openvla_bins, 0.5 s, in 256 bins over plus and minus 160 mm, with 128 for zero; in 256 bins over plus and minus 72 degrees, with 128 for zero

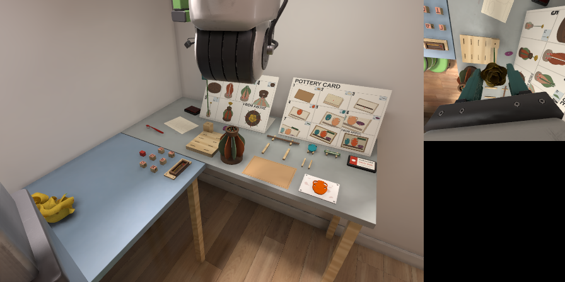R -24 -309 1061, 4 83 55, 26 -54 80, 49. Base. Camera 1452, -4 -83 -55

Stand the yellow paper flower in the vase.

159 130 46 128 128 127 132 128 128 128
